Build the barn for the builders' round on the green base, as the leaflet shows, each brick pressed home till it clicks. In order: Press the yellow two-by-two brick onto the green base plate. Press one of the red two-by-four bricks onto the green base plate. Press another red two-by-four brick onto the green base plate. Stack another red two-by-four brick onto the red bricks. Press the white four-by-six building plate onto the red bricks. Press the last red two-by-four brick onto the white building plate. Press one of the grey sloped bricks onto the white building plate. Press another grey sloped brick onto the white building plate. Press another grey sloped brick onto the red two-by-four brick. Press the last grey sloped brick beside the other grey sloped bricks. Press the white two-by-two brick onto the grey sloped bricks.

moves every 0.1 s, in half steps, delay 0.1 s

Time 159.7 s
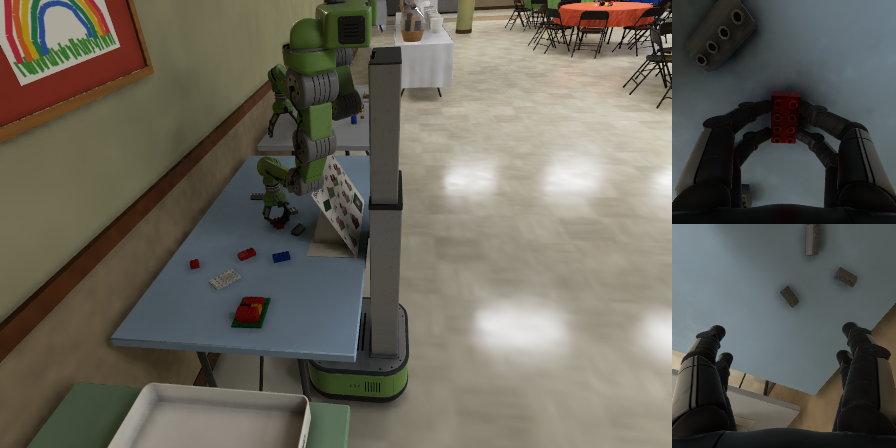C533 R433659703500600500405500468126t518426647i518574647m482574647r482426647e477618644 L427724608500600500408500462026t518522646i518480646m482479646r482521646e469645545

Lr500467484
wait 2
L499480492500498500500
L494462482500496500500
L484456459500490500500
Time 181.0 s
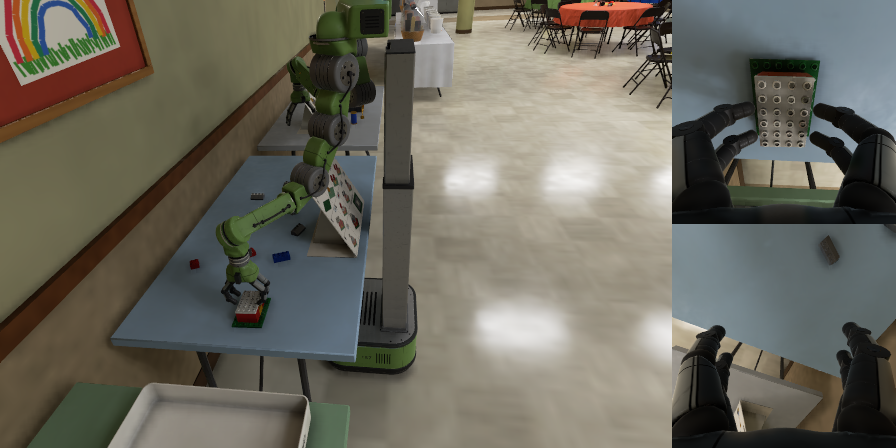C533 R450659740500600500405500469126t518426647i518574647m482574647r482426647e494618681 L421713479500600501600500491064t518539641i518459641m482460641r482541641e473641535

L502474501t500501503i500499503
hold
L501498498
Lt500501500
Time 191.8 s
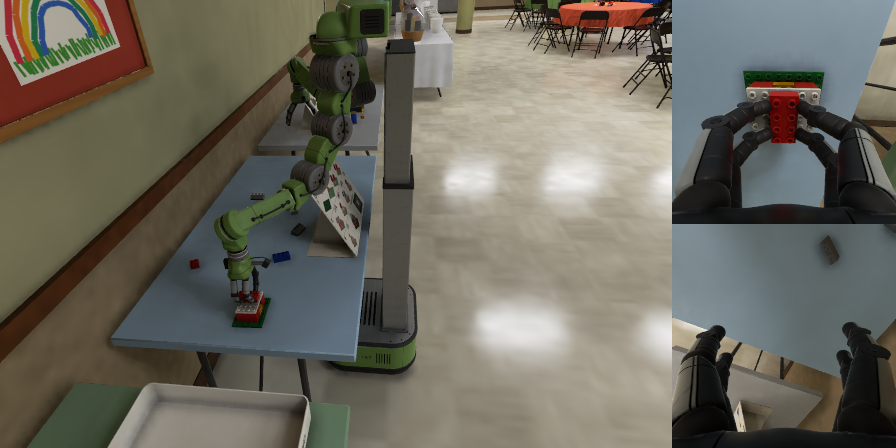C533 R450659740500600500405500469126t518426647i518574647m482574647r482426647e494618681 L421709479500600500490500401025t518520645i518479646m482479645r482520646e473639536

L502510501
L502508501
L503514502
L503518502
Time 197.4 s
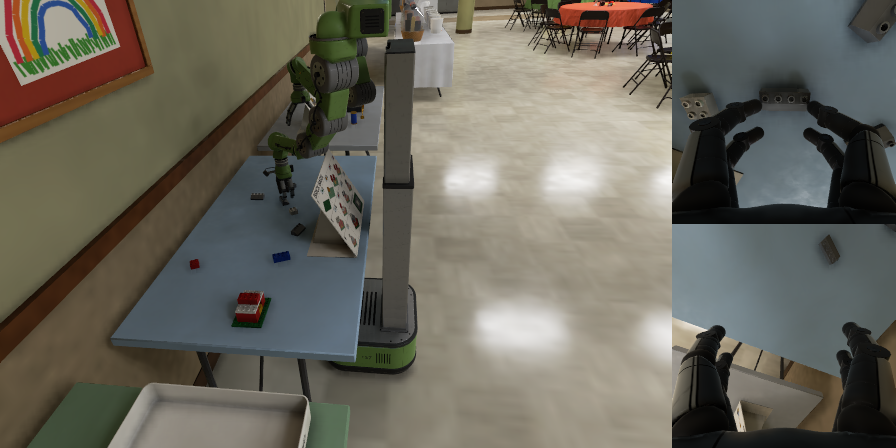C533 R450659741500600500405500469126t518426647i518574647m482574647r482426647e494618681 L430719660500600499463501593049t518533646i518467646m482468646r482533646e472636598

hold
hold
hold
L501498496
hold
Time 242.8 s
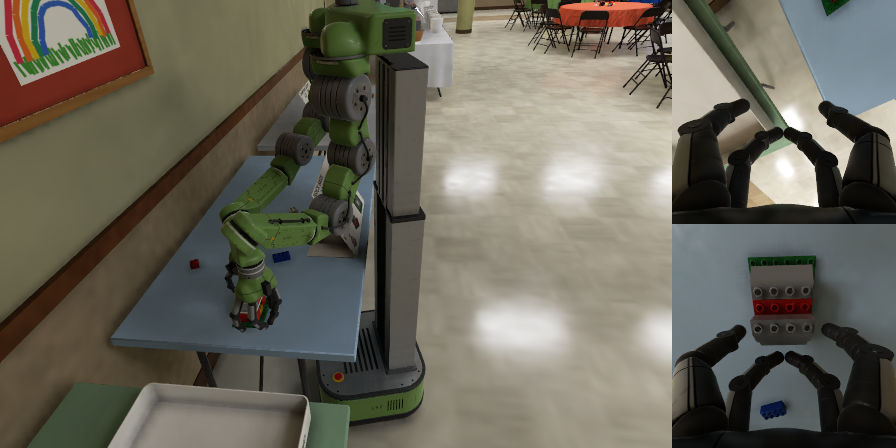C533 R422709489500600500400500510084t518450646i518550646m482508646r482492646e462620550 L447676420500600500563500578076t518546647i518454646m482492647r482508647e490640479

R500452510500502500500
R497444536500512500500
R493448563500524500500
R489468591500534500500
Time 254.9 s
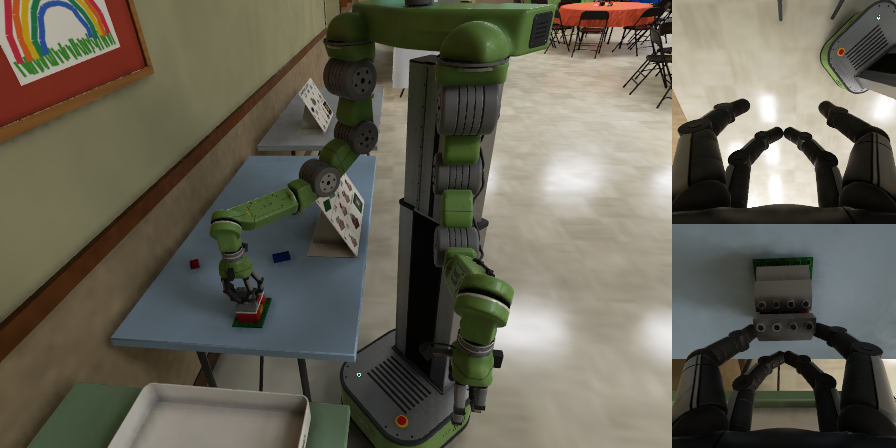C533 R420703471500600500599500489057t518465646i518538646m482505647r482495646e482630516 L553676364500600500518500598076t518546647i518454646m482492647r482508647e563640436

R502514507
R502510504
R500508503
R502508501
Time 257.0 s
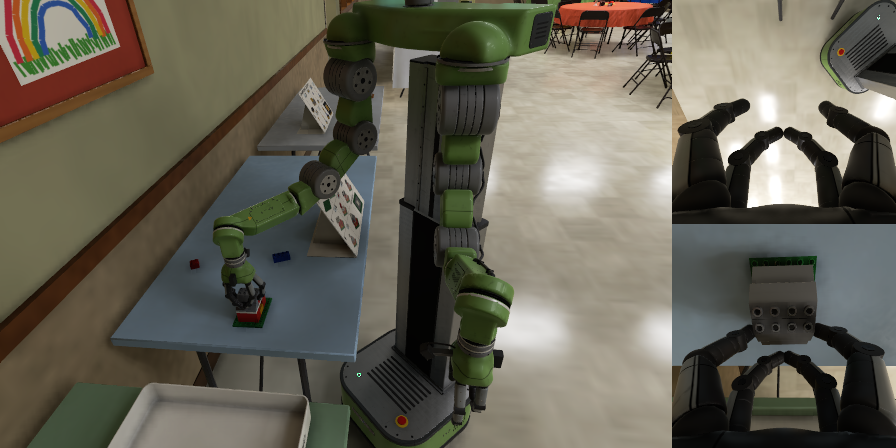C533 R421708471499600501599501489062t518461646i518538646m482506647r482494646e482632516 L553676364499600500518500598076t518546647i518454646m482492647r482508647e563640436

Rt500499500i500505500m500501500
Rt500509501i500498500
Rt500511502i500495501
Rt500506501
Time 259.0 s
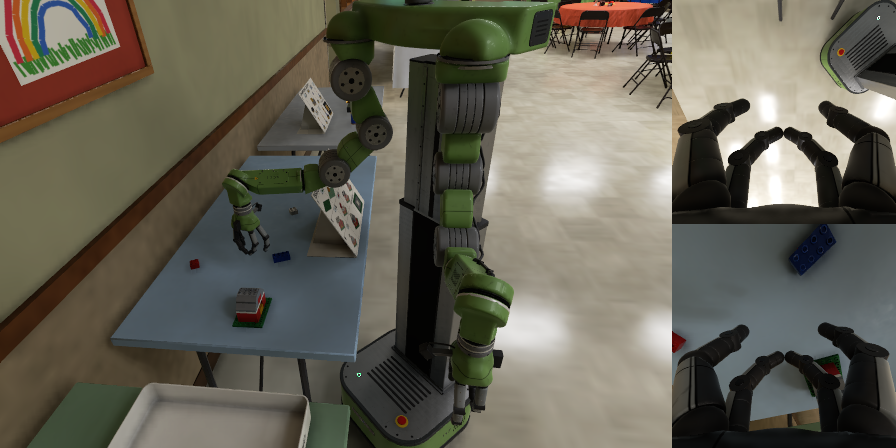C533 R416702533500600500590500456077t518454647i518546647m482508647r482492646e492632535 L553676364499600500518500598076t518546647i518454646m482492647r482508647e563640436

R491518623502524501500
R491518623501524498500
R491516623503526500500
R494516623503526500500
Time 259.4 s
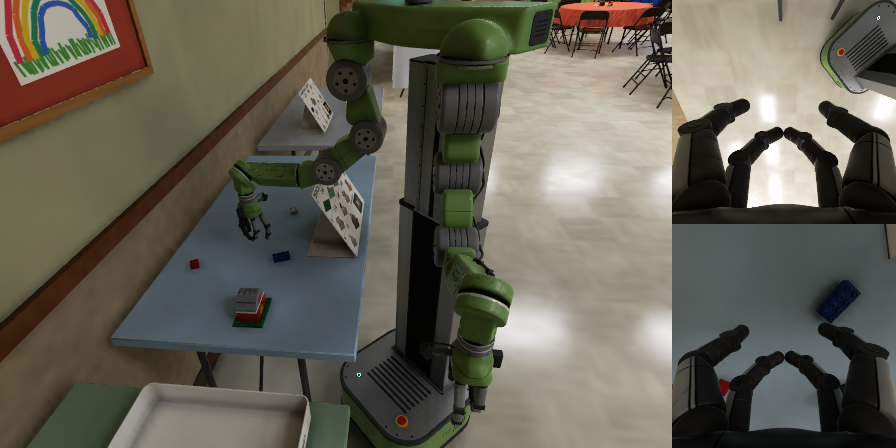C533 R413706559500600499580499440077t518454647i518546647m482508647r482492646e487632541 L553676364499600500518500598076t518546647i518454646m482492647r482508647e563640436

R501516624502524501500
R508514624502524501500
R523516621503524500500
R536516618503522500500
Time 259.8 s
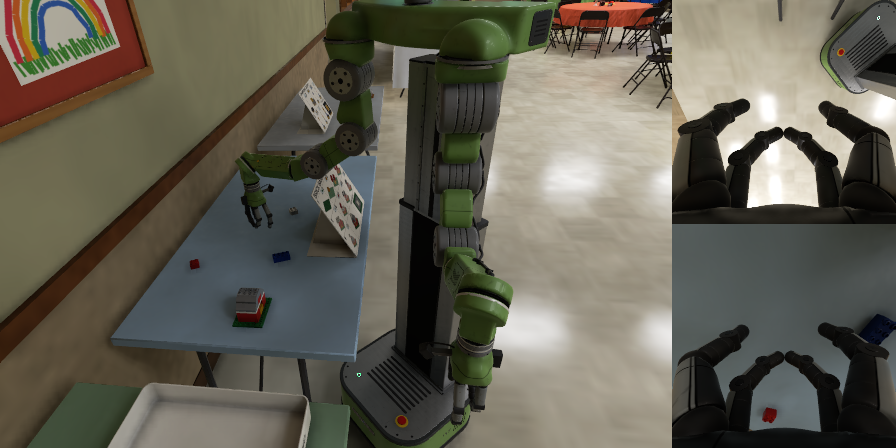C533 R413709586500600499568499426077t518454647i518546647m482508647r482492646e480631551 L553676364500600500518500598076t518546647i518454646m482492647r482508647e563640436

R549514611502522501500
R559514606502520501500
R564514600503518500500
R563514588501516498500
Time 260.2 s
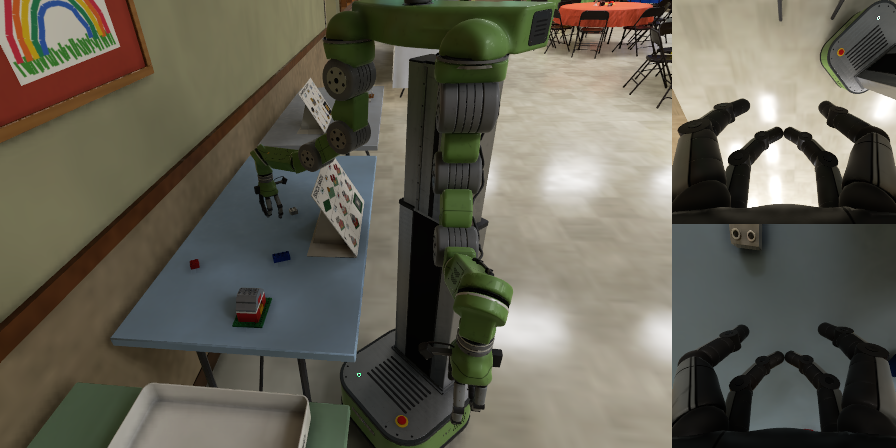C533 R423713610499600499555500416077t518454647i518546647m482508647r482492646e479630561 L553676365500600500518500598076t518546647i518454646m482492647r482508647e563640436

R554512574501512498500
R544512561503510500500
R532516543
R520516526502504501500
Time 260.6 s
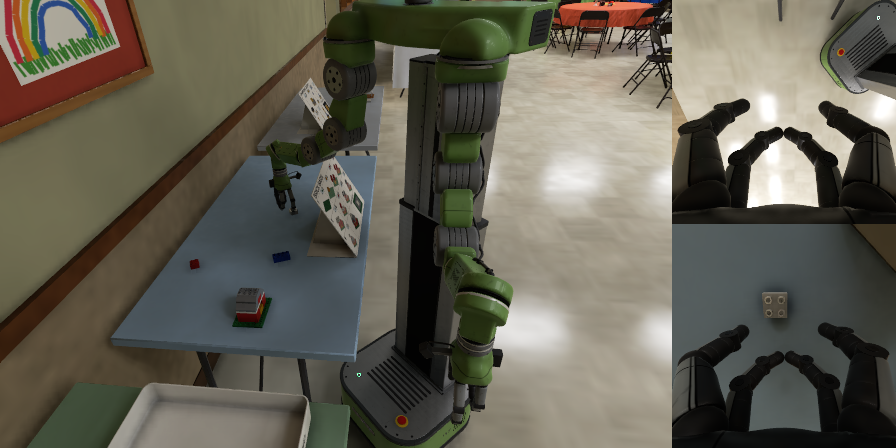C533 R434716627500600499546500411077t518454647i518546647m482508647r482492646e480629570 L553676365500600500518500598076t518546647i518454646m482492647r482508647e563640436

R511508512
hold
R502498501
hold
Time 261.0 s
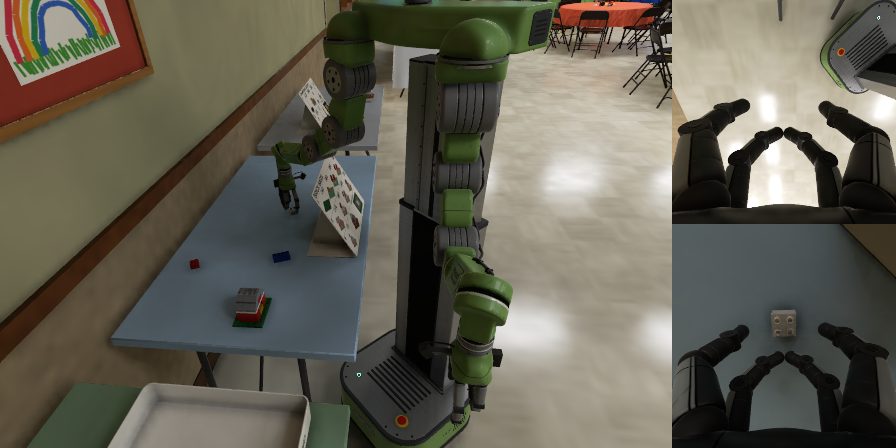C533 R437718631499600500545500411077t518454647i518546647m482508647r482492646e480628573 L553676365500600500518500598076t518546647i518454646m482492647r482508647e563640436

R500502500t500503500i500498500m500497500r500503500
R500512500t500505500i500496500m500496500r500504500
R498522499t500505500i500496500
R498524499t500505500i500495500
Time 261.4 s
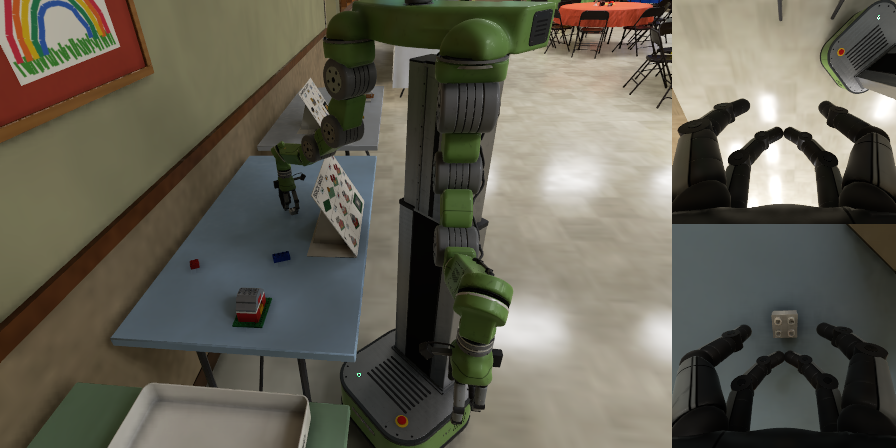C533 R437720631499600500545500411071t518457647i518544647m482507647r482493647e480628573 L553676365500600500518500598076t518546647i518454646m482492647r482508647e563640436

R500520500501500498500t500505500i500495500
R501512498t500505500i500495500
R503502500500500500500t500505500i500495500
Rt500505500i500495500
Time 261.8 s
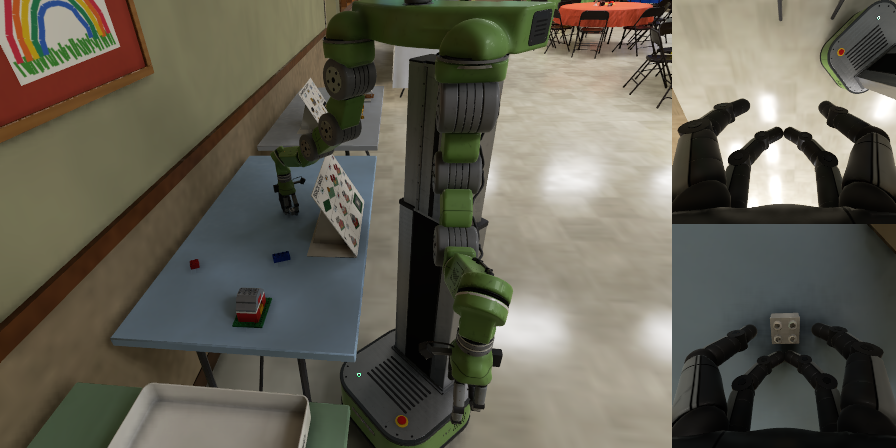C533 R436724631500600500545500411059t518463647i518538647m482507648r482493647e478628575 L553676365500600500518500598076t518546647i518454646m482492647r482508647e563640436

Rt500505500i500495500
Rt500505500i500495500
Rt500505500i500495500
R500500500t500505500i500494500
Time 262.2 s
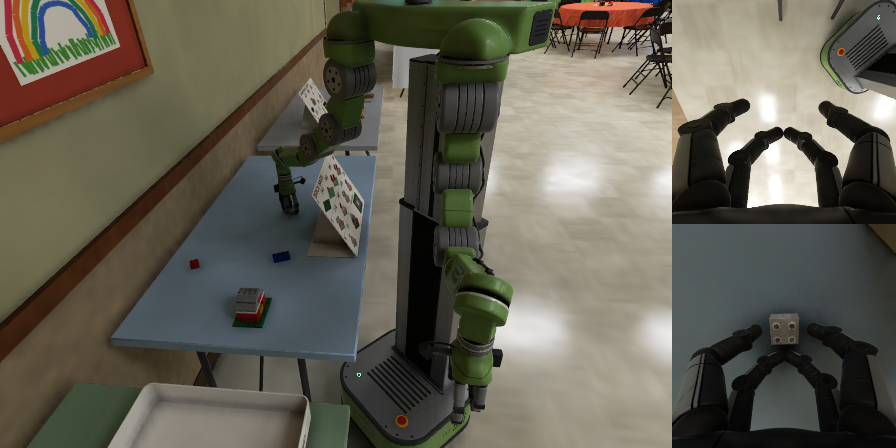C533 R436724631500600500545500411047t518470647i518533647m482507648r482493647e478628575 L553676365500600500518500598076t518546647i518454646m482492647r482508647e563640436

Rt500505500i500494500
Rt500505500i500494500
Rt500505500i500494500
Rt500505500i500494500
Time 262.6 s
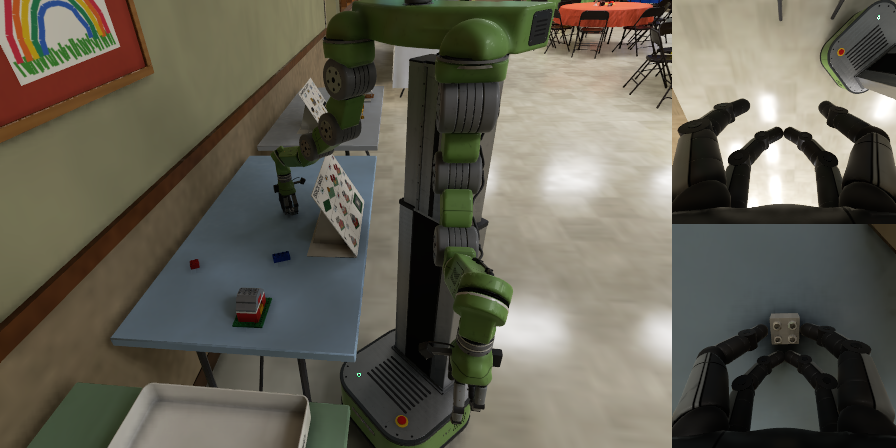C533 R436724631500600500545500411034t518476647i518526647m482507648r482493647e478628575 L553676365500600500518500598076t518546647i518454646m482492647r482508647e563640436

Rt500505500i500494500
Rt500504499i500493498m500492497r500508497
Rt500513495i500480492m500479489r500521489
Rt500522490i500468485m500468479r500532480
Rt500525488i500465482m500464475r500535476
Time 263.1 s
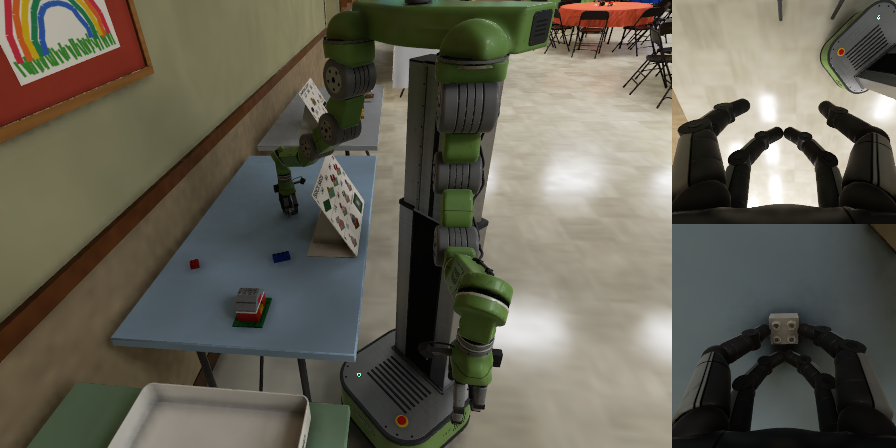C533 R436724631500600500545500411027t518479647i518522647m482506647r482495647e478628575 L553676365500600500518500598076t518546647i518454646m482492647r482508647e563640436

Rr500535476
hold
Ri500465482
hold
R503498500
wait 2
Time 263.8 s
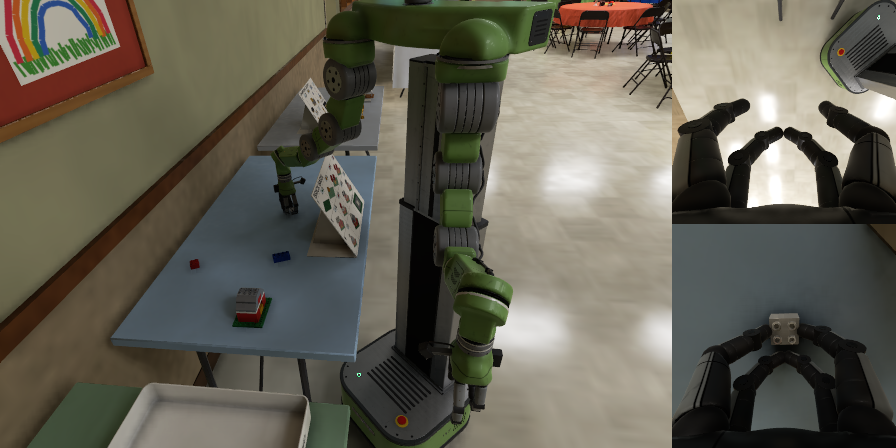C533 R436724631500600500545500411025t518480646i518522646m482505647r482496647e478628575 L553676365500600500518500598076t518546647i518454646m482492647r482508647e563640436

hold
R499482492
R495464481
R485462455500494500500
R474466430500490500500
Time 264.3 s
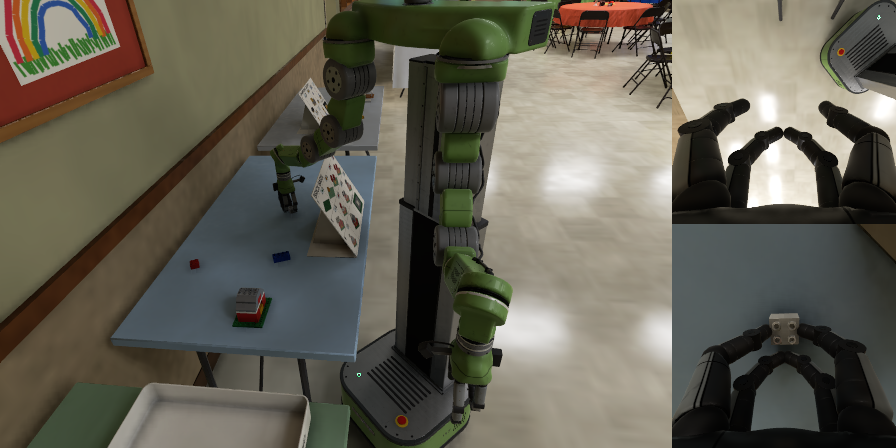C533 R436720629500600500545500410025t518480646i518522646m482505647r482496647e479629572 L553676365500600500518500598076t518546647i518454646m482492647r482508647e563640436

R467474410500486500500
R460480396498484499500
R458484392497482500500
R457484391499480502500
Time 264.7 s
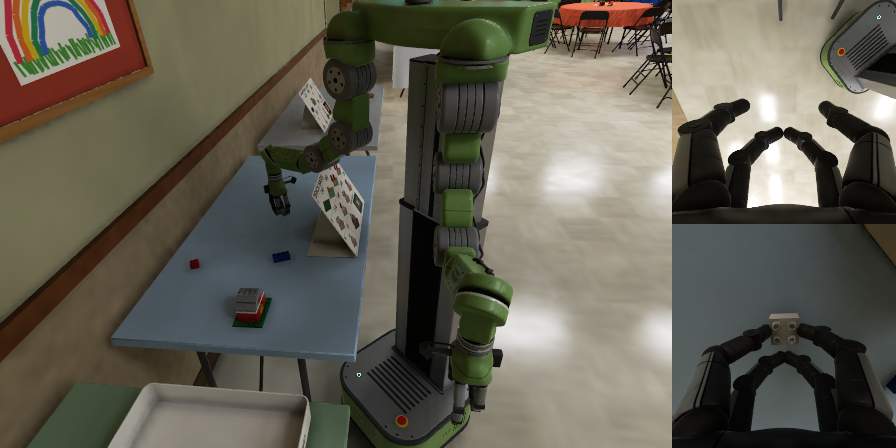C533 R428714611501600501553500415025t518481646i518522646m482505647r482496647e482632559 L553676364500600500518500598076t518546647i518454646m482492647r482508647e563640436

R458484389497478500500
R459486391497478500500
R459486391497478500500
R459484391497476500500
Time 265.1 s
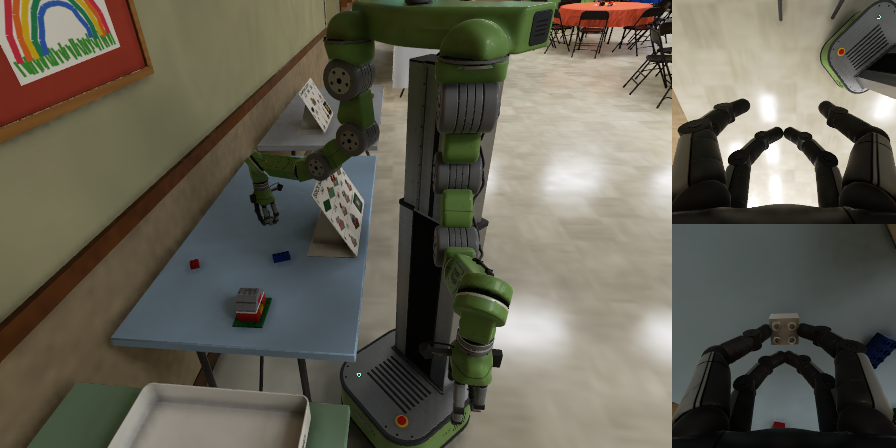C533 R419711587500600501566500425025t518481646i518522646m482505647r482496647e484634549 L553676364500600500518500598076t518546647i518454646m482492647r482508647e563640436

R463484389499476502500
R472484388499476502500
R482484385497474500500
R490484384497474500500
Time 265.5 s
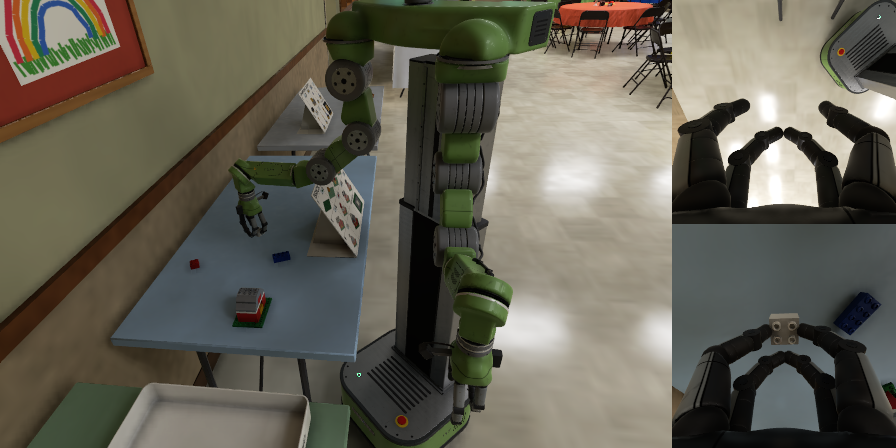C533 R411708562500600501578501438025t518481646i518522646m482505647r482496647e484634542 L553676364500600500518500598076t518546647i518454646m482492647r482508647e563640436

R500484385498476499500
R508486384498476499500
R516486384497476500500
R520484385497476500500
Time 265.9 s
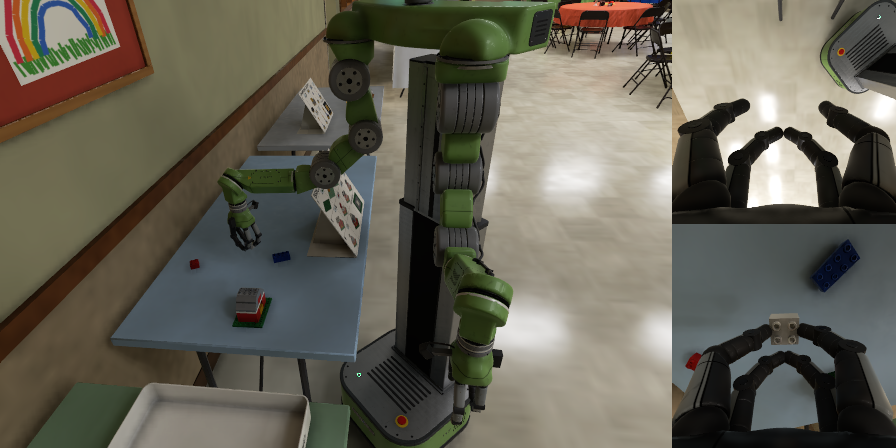C533 R410704537500600501589500454025t518481646i518522646m482505647r482496647e486634536 L553676364500600500518500598076t518546647i518454646m482492647r482508647e563640436

R523484388497476500500
R523486385497478500500
R523486385498480499500
R520484388498480499500
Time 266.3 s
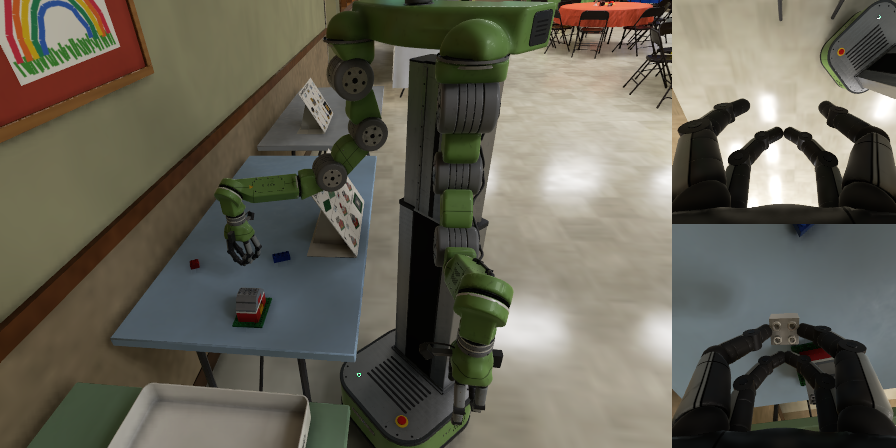C533 R414701511500600501595501470025t518481646i518522646m482505647r482496647e489634531 L553676364500600500518500598076t518546647i518454646m482492647r482508647e563640436

R521486394497482500500
R519488403497484500500
R517492418498488499500
R514496434498492499500
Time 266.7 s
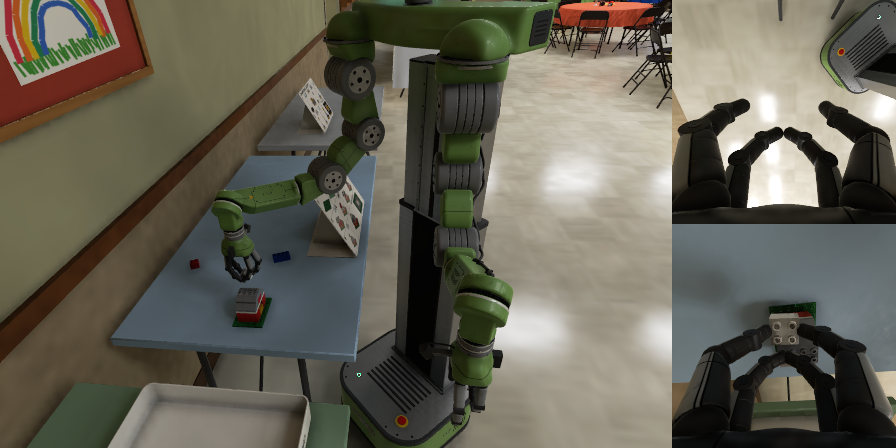C533 R418698488499600501599501483025t518481646i518522646m482505647r482496647e487632524 L553676364500600500518500598076t518546647i518454646m482492647r482508647e563640436

R510502452497494500500
R508506468497496500500
R504506485
hold
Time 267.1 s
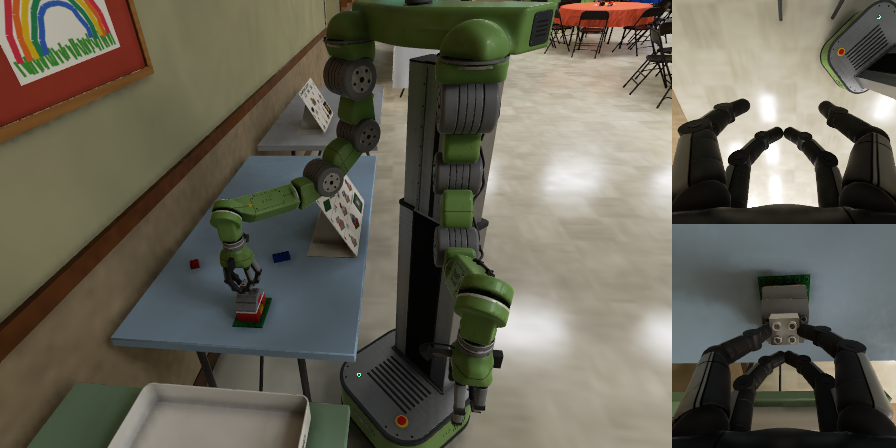C533 R421699476500600501599500488025t518481646i518522646m482505647r482496647e484632520 L553676364500600500518500598076t518546647i518454646m482492647r482508647e563640436

hold
hold
hold
hold
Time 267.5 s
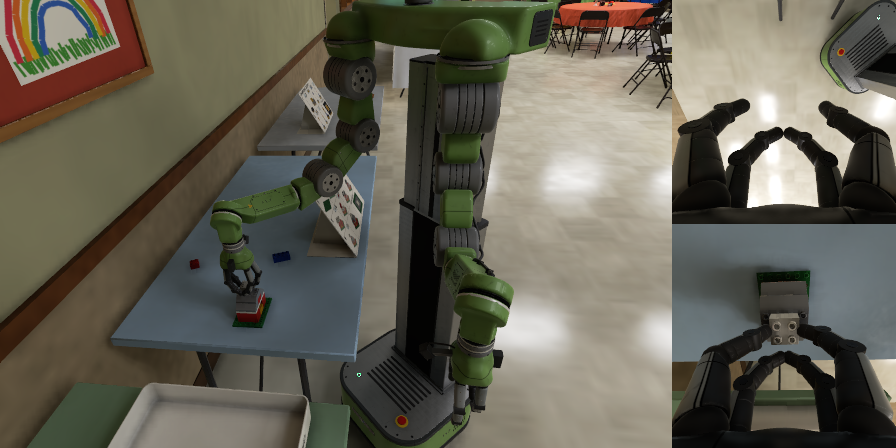C533 R421699475500600500599500488025t518481646i518522646m482505647r482496647e484632519 L553676364500600500518500598076t518546647i518454646m482492647r482508647e563640436

R500500503500498500500
hold
hold
R502500504
R502502504
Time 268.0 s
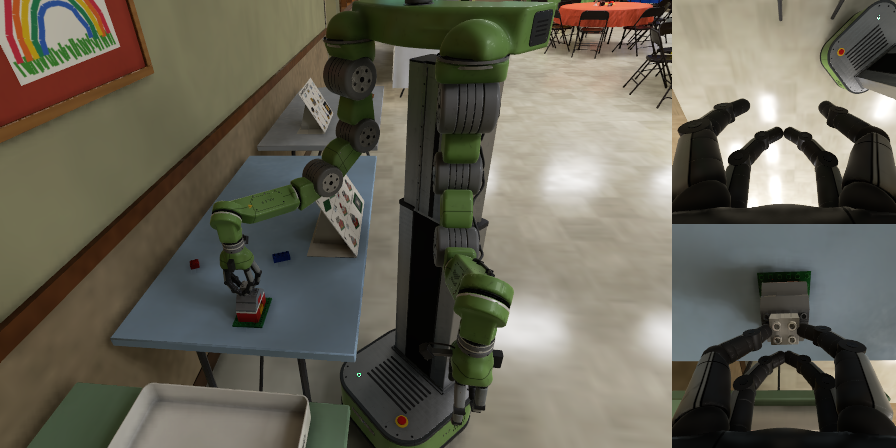C533 R421699475500600500599500489025t518481646i518522646m482505647r482496647e484632519 L553676364500600500518500598076t518546647i518454646m482492647r482508647e563640436

R502504504
R502504501
R502506501
R500508503
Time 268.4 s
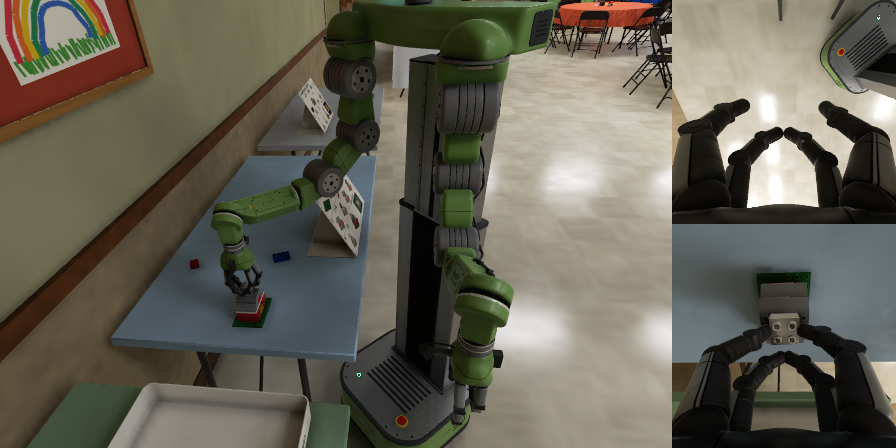C533 R421700476500600500599500489025t518481646i518522646m482505647r482496647e484632519 L553676364500600500518500598076t518546647i518454646m482492647r482508647e563640436

R500510503
R502510501
R503510502
R503512505
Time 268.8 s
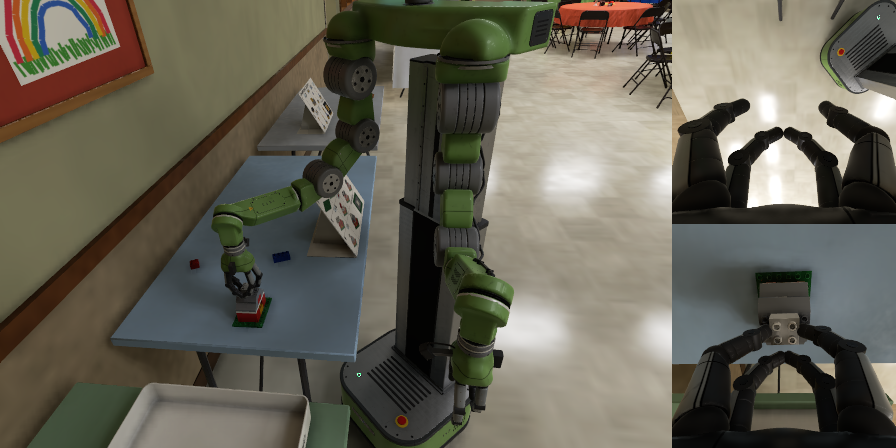C533 R421702476500600500599500489025t518481646i518521646m482505647r482496647e484633519 L553676364499600500518500598076t518546647i518454646m482492647r482508647e563640436

R503514505
R505518504
R505516504
hold
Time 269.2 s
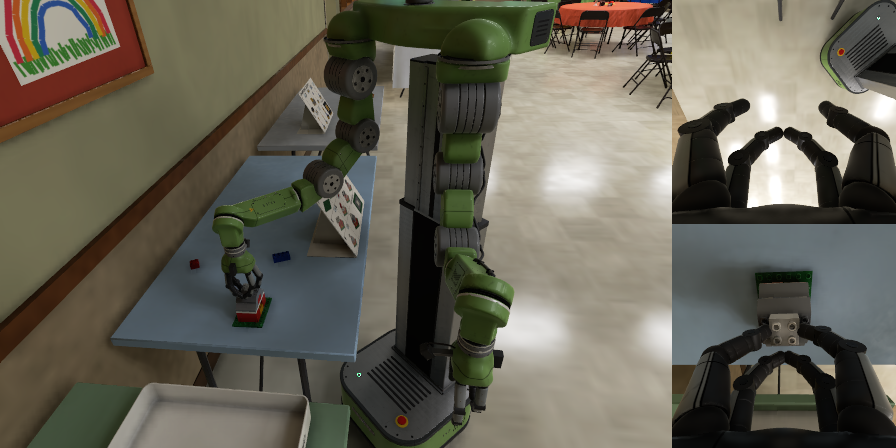C533 R421703476499600500599501489025t518480646i518521646m482505647r482496647e484633519 L553676364499600500518500598076t518546647i518454646m482492647r482508647e563640436

R502504504
R502498504
R500498503
hold
hold
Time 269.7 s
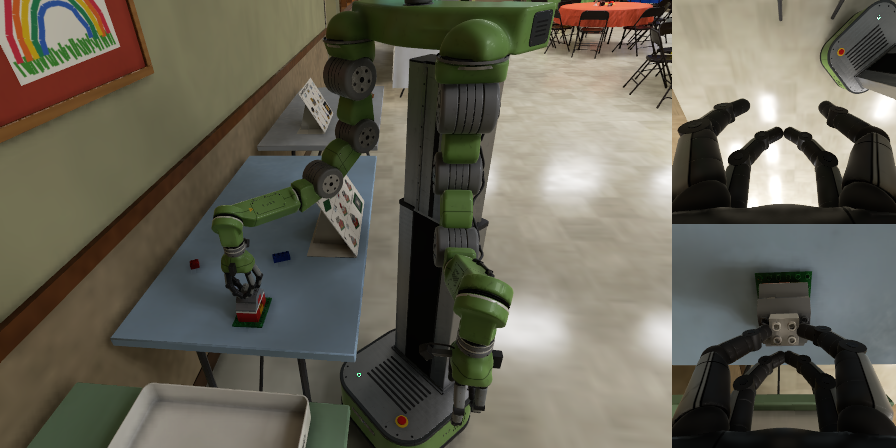C533 R421702476500600500599500489025t518480646i518521646m482505647r482496647e484633519 L553676364500600500518500598076t518546647i518454646m482492647r482508647e563640436

Rt500505497i500486495m500484491r500515491
Rt500485500i500508500m500503500r500496500
R502498501
Rt500485499i500509500
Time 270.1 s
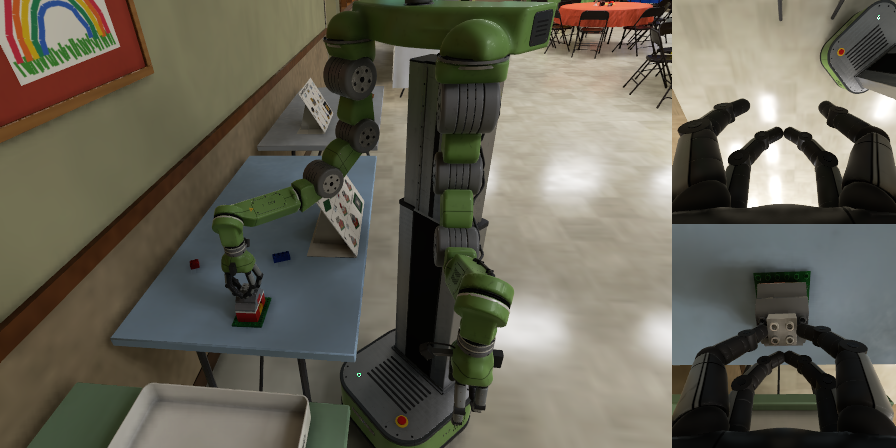C533 R421702476500600500599500489034t518472645i518523645m482507647r482493647e484633519 L553676364500600500518500598076t518546647i518454646m482492647r482508647e563640436

Rt500492500i500510500
Rt500499501i500508501
Rt500503501i500505501
Ri500501501
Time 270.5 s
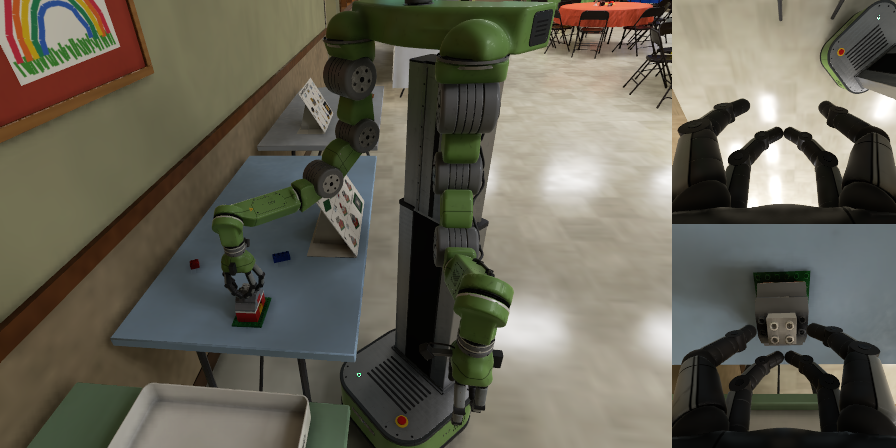C533 R421702476500600500599500489055t518463646i518534646m482508647r482492647e484633519 L553676364500600500518500598076t518546647i518454646m482492647r482508647e563640436

hold
Rt500501501
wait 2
R502478504t500506500i500494500m500516500r500484500
R505458507t500501500i500499500m500526500r500474500
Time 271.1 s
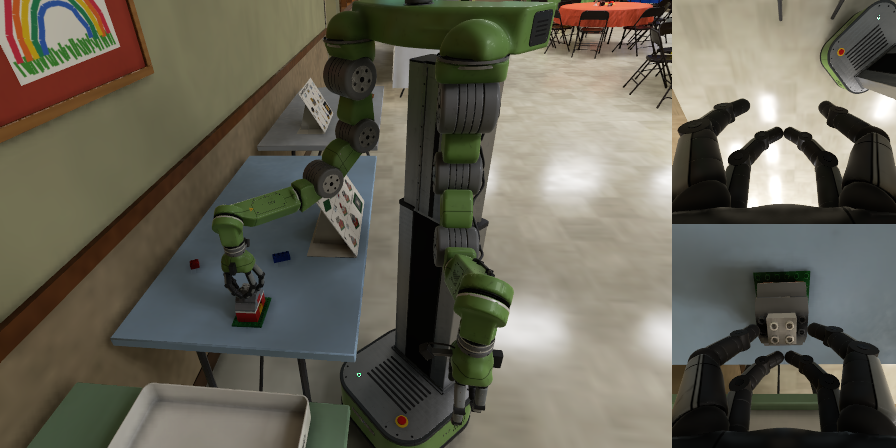C533 R421702476500600500599500489052t518466647i518534647m482508647r482491647e484633519 L553676364500600500518500598076t518546647i518454646m482492647r482508647e563640436

R516442512t500493500i500506500m500529500r500472500
R526434518t500487500i500513500m500524500r500476500
R537432524
R542436528
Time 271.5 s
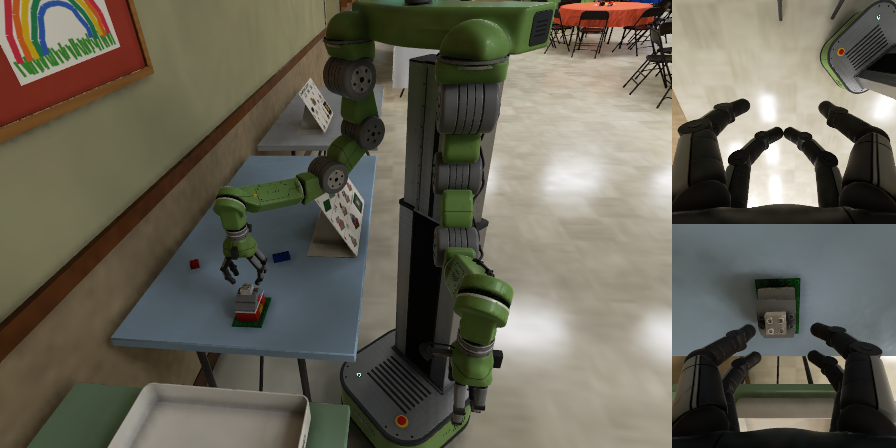C533 R425688479499600500599501489065t518459647i518540647m482540647r482460647e488631522 L553676364500600500518500598076t518546647i518454646m482492647r482508647e563640436

R540444530
R536456526
R529466521
R520474516
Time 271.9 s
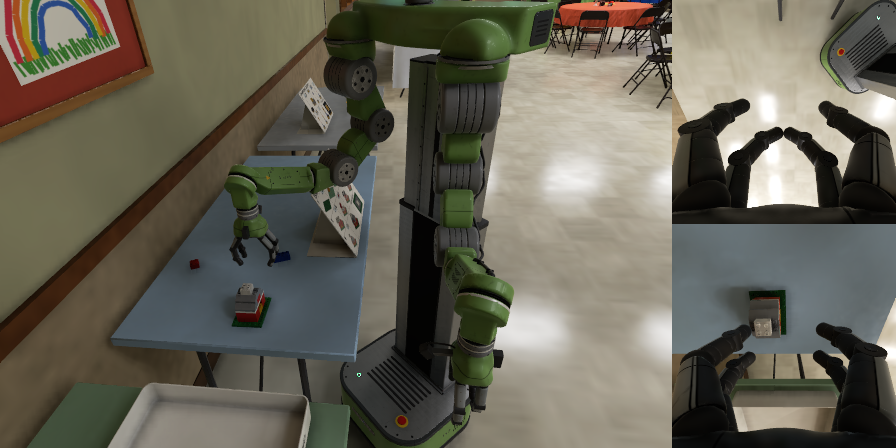C533 R433677484499600500599501489072t518456647i518544647m482544647r482456647e496628527 L553676364500600500518500598076t518546647i518454646m482492647r482508647e563640436

R511486509
R505496504
hold
hold
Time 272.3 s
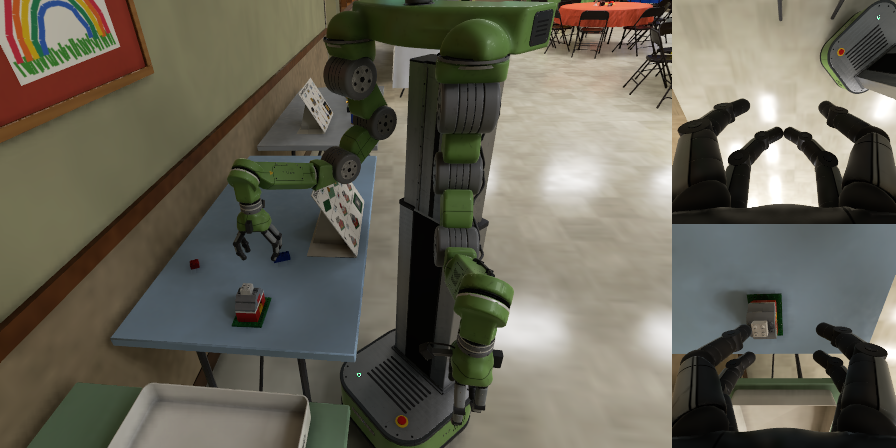C533 R435674486500600500599500489072t518456647i518544647m482544647r482456647e498627529 L553676364500600500518500598076t518546647i518454646m482492647r482508647e563640436

hold
hold
hold
hold
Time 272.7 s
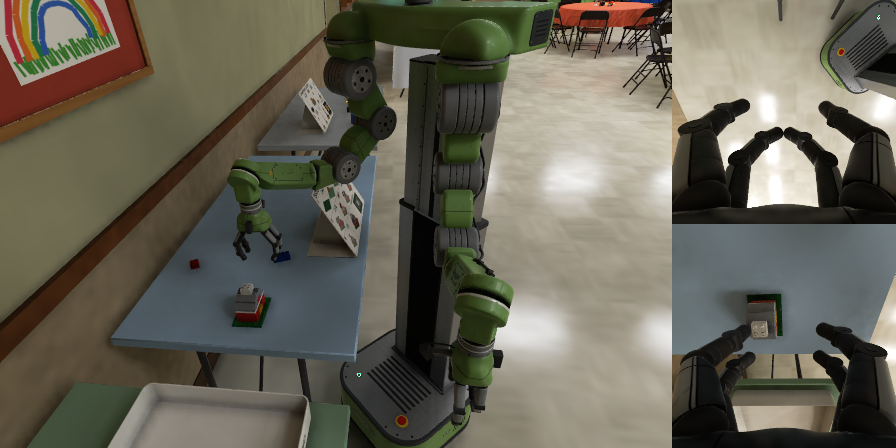C533 R435675486500600500599500489072t518456647i518544647m482544647r482456647e498627529 L553676364500600500518500598076t518546647i518454646m482492647r482508647e563640436

hold
hold
hold
hold
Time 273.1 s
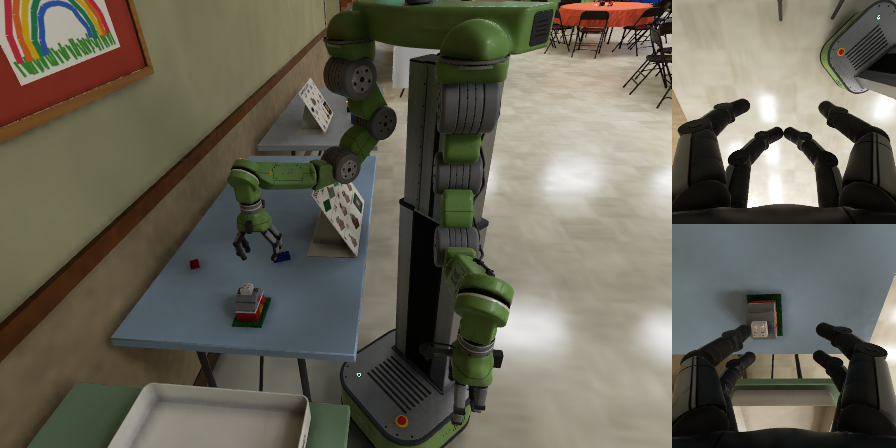C533 R435675486500600500599500489072t518456647i518544647m482544647r482456647e498627529 L553676364500600500518500598076t518546647i518454646m482492647r482508647e563640436

done
